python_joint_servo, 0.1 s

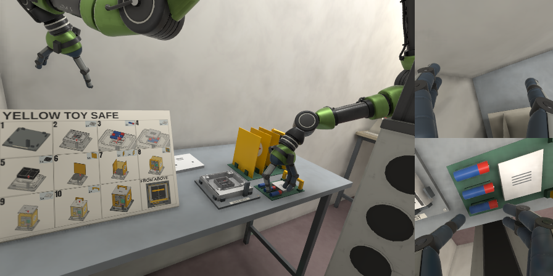R joints -44 -32 99 34 -37 135, 182 -56 38, -10 2 -99, -36 -93 2, 57, tips 0 -37 145, 12 37 147, -12 37 147. L joints 31 40 63 33 -110 20, 702 479 339, 59 -2 -81, -50 -80 -35, 126, tips 0 75 145, 12 -74 147, -12 -74 147. Torso joints 830. Base. Camera -138 570 410, 72 -62 -32, -62 -78 11
right.servo_j([-0.766, -0.554, 1.721, 0.591, -0.645, 2.361])
right.gripper.move(0.057)
right.move_thumb(0.000, -0.037, 0.145)
right.move_index(0.012, 0.037, 0.147)
right.move_middle(-0.012, 0.037, 0.147)
left.servo_j([0.546, 0.694, 1.101, 0.584, -1.916, 0.355])
left.gripper.move(0.126)
left.move_thumb(0.000, 0.075, 0.145)
left.move_index(0.012, -0.074, 0.147)
left.move_middle(-0.012, -0.074, 0.147)
torso.move(0.830)
base.move(0.000, 0.000, 0.000)

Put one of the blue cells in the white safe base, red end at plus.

right.servo_j([-0.765, -0.549, 1.707, 0.597, -0.638, 2.351])
right.gripper.move(0.056)
right.move_thumb(0.000, -0.035, 0.145)
right.move_middle(-0.012, 0.035, 0.147)
